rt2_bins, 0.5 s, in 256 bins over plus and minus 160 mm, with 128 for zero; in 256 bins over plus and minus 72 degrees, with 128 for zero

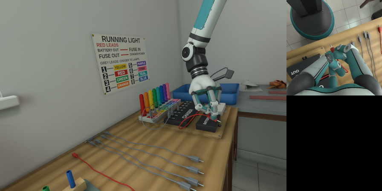R 393 7 101, -32 34 -89, 92 32 -21, 20, tips 0 29 98, 11 -2 143, 11 -8 118, 0 -11 116, -12 -3 144. Base. Camera 308 489 319, 59 -77 -24, -80 -58 -13

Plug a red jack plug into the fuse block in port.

0 132 39 141 139 90 162 223 128 128 128 128 128 128 128 128 128 128 128 128 128 128 128 128 128 128
